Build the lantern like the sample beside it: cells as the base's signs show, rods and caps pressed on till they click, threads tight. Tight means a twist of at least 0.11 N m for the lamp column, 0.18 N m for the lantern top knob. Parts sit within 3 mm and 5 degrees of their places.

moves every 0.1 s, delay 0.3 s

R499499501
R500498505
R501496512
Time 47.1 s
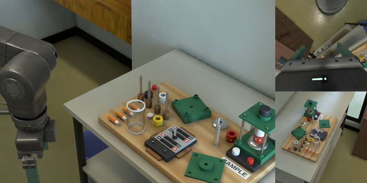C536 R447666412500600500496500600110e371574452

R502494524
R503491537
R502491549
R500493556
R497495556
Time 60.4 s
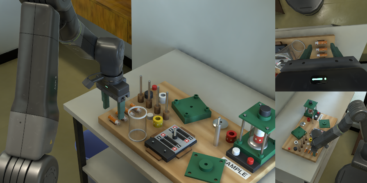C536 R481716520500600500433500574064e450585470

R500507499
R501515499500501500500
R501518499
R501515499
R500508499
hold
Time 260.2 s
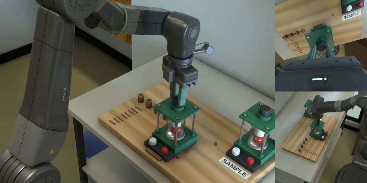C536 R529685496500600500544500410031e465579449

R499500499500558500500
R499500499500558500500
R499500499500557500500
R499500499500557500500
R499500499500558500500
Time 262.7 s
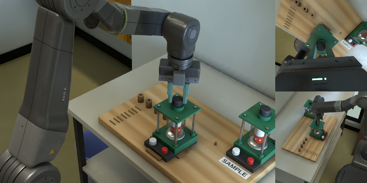C536 R529686496500600500597500477031e464579449

hold
R499500499500500500510
hold
hold
hold
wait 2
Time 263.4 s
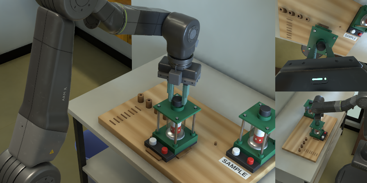C536 R529686496500600500591500458031e464579449

R500499500500496500500
R500499499500475500500
R499499499500454500500
R499499499500445500500
R499499500500443500500
R499499499500442500500
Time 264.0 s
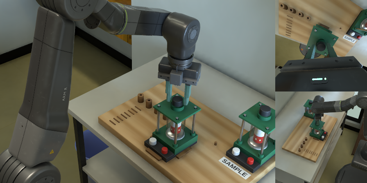C536 R529686496500600500596500474041e465580449

R499500499500442500500
R500500499500443500500
R500499499500443500500
R499499499500442500500
R499499499500442500500
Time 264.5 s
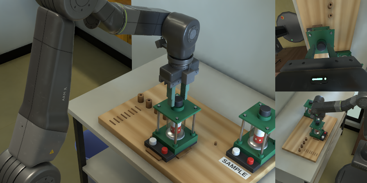C536 R529686496500600500569500572041e464579449

R499499500500443500500
R499499500500443500500
R499500499500442500500
R499500499500442500500
R500499499500443500500
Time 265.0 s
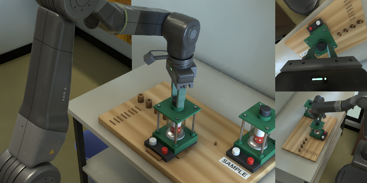C536 R529686496500600500469500595041e465579449

R500499499500443500500
R499500499500442500500
R499500499500442500500
R499499499500443500500
R499499499500443500500
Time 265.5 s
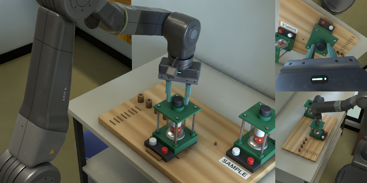C536 R529686496500600500401500516041e465580449

R499499500500442500500
R500499500501442500500
R500499499501443500500
R499499499500443499500
R499499499500442499500
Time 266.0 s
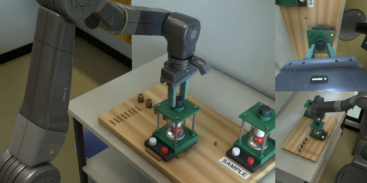C536 R529686496500600499440499420041e465580449

R499500499500446500483
R500500499500467500500
R499499499500488500500
R499499499
hold
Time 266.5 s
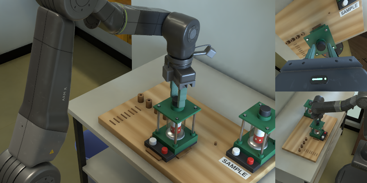C536 R529686496500600500541500409041e465580449

hold
R499499499501505500500
R499499499501525500500
R499499499500546500490
R499499499500555500500
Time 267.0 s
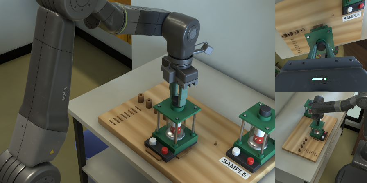C536 R529686496500600499551499414031e465580449

R499499499500557500500
R499500499500557500500
R499500499500557500500
R499500499500558500500
R499500499500558500500
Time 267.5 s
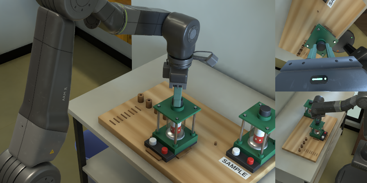C536 R529686496500600500474500403031e465580449

R499500499500557500500
R499500499500557500500
R499500499500558500500
R499500499500558500500
R499500499500557500500
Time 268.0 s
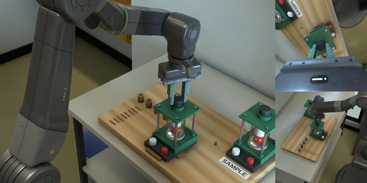C536 R529686496500600500402500478030e465580449

R499500499500557500500
R499500499500558500500
R499500499500558500500
R499500499500557500500
R499500499499557500500
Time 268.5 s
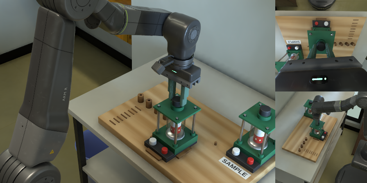C536 R529686496500600500435500576030e465580449

R499500499499558500500
R499500499500558500500
R499500499500557500500
R499500499499557500500
R499500499500558500500
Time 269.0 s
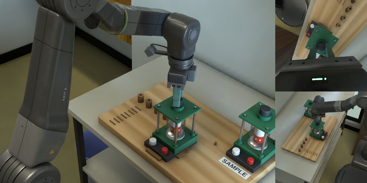C536 R529686496500600500537500593030e465580449

R499500499500558500500
R499500499500557501500
R499500499500553500500
R499500499500534500500
hold
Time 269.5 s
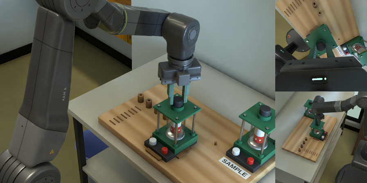C536 R529686496500600500600500510030e465579449

hold
hold
R499500499500500500510
hold
hold
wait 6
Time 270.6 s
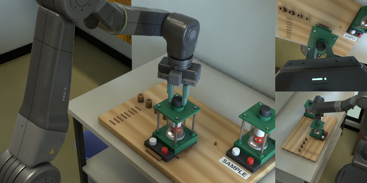C536 R529686496500600500592499460030e465580449

R500499500
R500499500500487500500
R499499499500464500500
R499499499500448500500
R499499499500444500500
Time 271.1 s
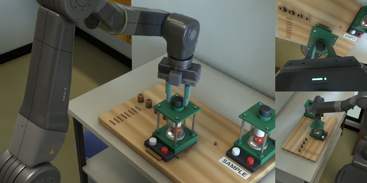C536 R529686496500600500593500462040e465580449

R500499500500443500500
R500499499500442501500
R499499499500442501500
R499500499500443500500
R499499499501443500500
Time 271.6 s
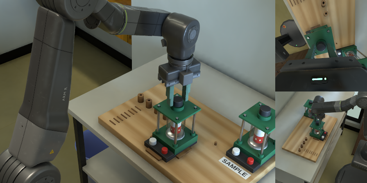C536 R529686496500600500583500556040e465580449

R499499499500443500500
R499499499500443500500
R499500500500442500500
R500500500500442500500
R499499499500443500500
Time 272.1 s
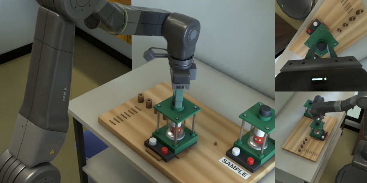C536 R529686496500600500490500599040e465580449

R499499499500443500500
R499499499500443500500
R500500499500443500500
R499499499500442500500
R499499499500442500500
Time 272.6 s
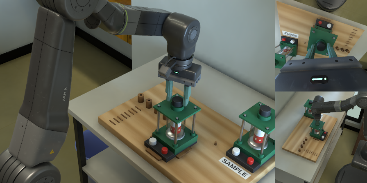C536 R529686496500600500407500537040e465580449

R499499499500443500500
R500500499501443500500
R500500500501443500500
R499499499500443500500
R499499499500442500500
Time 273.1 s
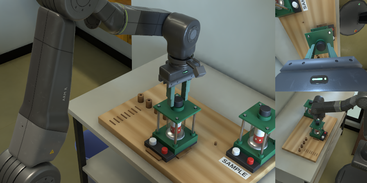C536 R529686496500600500424500435040e465580449

R499499499500442500500
R499499499500443500500
R499499500500456500483
R499499500501479500500
R500500499501494500500
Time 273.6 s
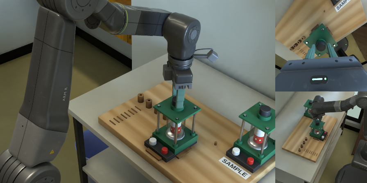C536 R529686496500600500522500403040e465580449

hold
hold
hold
R499500499500514500500
R499500499500537500490
R499500499500552500500
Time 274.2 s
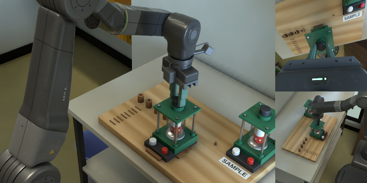C536 R529686496500600500550500414031e465580449

R499500499499556500500
R499500499499557500500
R499500499500558500500
R499500499500558500500
R499500499499557500500
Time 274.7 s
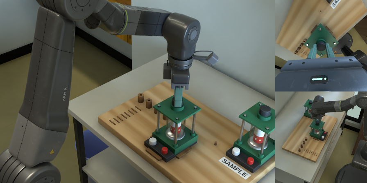C536 R529686496500600500484500401031e465580449

R499500499500557500500
R499500499500558500500
R499500499500558500500
R499500499500557500500
R499500499500557500500
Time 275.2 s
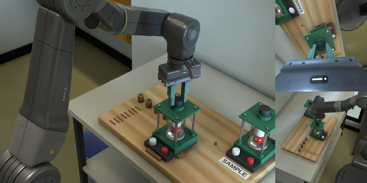C536 R529686496500600500405500468030e465580449

R499500499500558500500
R499500499500558500500
R499500499500557500500
R500500499500557500500
R500500499500558500500
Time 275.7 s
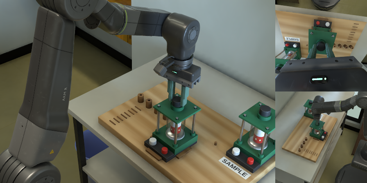C536 R529686496500600500428500569030e465580449

R499500499500558500500
R499500499500557500500
R499500499500557500500
R499500499500558500500
R499500499500558500500
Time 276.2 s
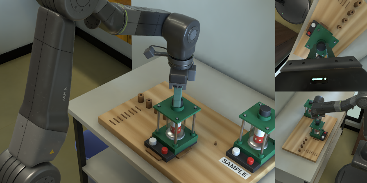C536 R529686496500600500528500596030e465580449

R499500499500557500500
R499500499500557500500
R499500499500558500500
R499500499500545500500
R499500499500521500500
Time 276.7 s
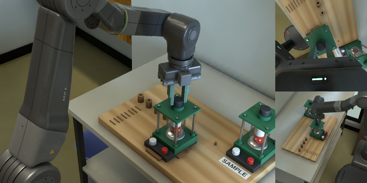C536 R529686496500600500598500521030e465580449

R499500499500505500500
hold
hold
R499500499500500500510
hold
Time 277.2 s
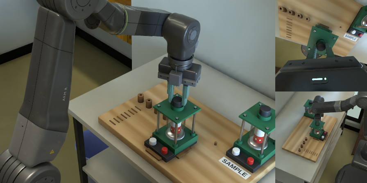C536 R529686496500600500591500459031e465580449

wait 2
R500499499500487500500
R500499499500464500500
R499499500500449500500
R499499500500444500500
R499499499500443500500
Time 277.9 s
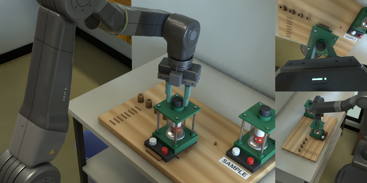C536 R529686496500600500594500467041e465580449

R500499499501442500500
R500499499501442500500
R499499499500443500500
R499500499500443500500
R499500500500443500500
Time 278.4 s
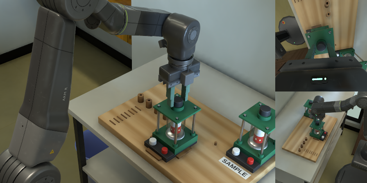C536 R529686496500600500577500564041e465580449

R499499499500443500500
R499499499500443500500
R499499499500443500500
R500499499500442500500
R500499499500442500500
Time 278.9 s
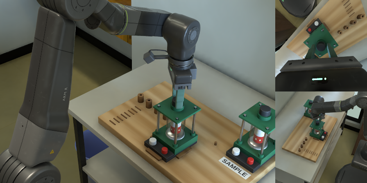C536 R529686496500600500480500598041e465580449

R499500499500443500500
R499500500500456500497
R499499500500479500497
R499499499500495500497
R499499499500500500497
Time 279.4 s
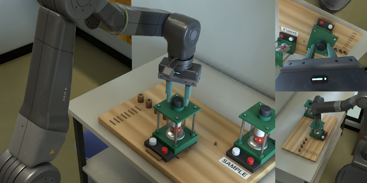C536 R529686496500600500404500528041e465580450

R499499499500500500497
R500500499501500500497
hold
R499499499500500500497
hold
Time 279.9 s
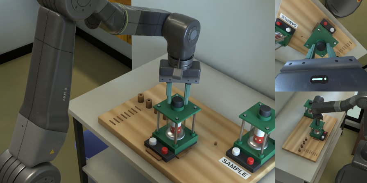C536 R529686496500600500400500509038e465580450

R499499499500500499497
hold
R499499499500500500497
R499499499500513500497
R499499499500536500497
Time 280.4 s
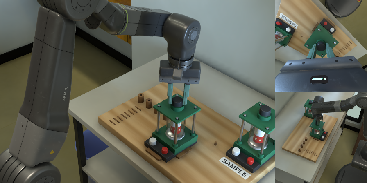C536 R529686496500600500400500509032e465580449

R499499499500552500497
R499499499500557500497
R499499499500557500497
R499499499500557500497
R499499499500557500497
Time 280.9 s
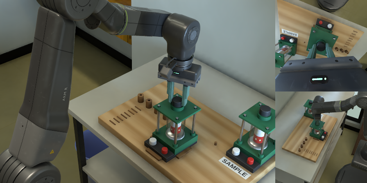C536 R529686496500600500415500552031e465580449

R499499499500557500497
R499499499500557500497
R499499499500557500497
R499499499500557500497
R499499499500557500497
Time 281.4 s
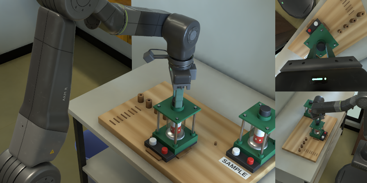C536 R529686496500600500506500600031e465580449

R499499499500557500497
R499499499500557500500
R499499499500558500500
R499500499500558500500
R499500499500545500500
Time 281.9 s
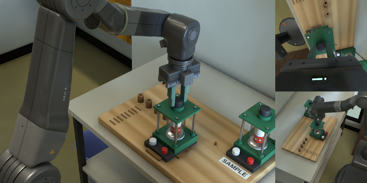C536 R529687496500600500591500542032e465580449

R499500499500522500500
hold
hold
R499499500500500500510
R499499500500500500508
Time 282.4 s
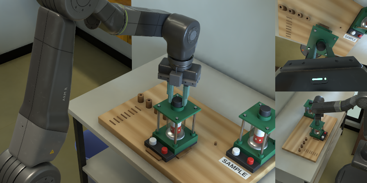C536 R529687496500600500592500461032e465580449

hold
hold
R500498499
R500492499
R499485499500498500520
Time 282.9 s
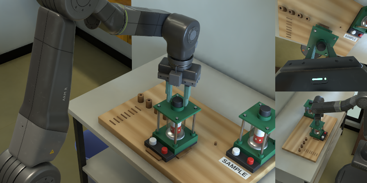C536 R529686496500600500592500460040e465580450

R497483497500491500500
R496485496500482500500
R493485494500470500500
R489485491500459500500
R487485489500452500500
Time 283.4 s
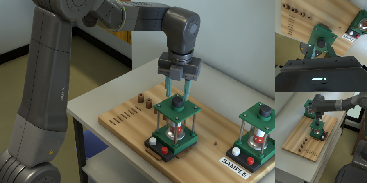C536 R529681496500600500595500469040e463579448

R487487488500449500500
R487488488500448500500
R487488488500449500500
R487489488500452500500
R487489489500457501500
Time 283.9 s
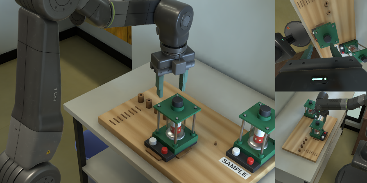C536 R523673491500600500587500550060e457575441

R489491491500468501500
R492493493500480500500
R496496496500490500500
hold
hold
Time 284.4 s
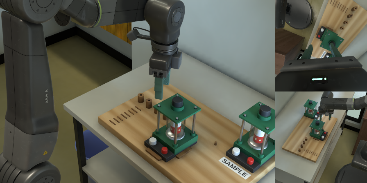C536 R516668485500600500528500596060e450573433

hold
hold
hold
hold
hold
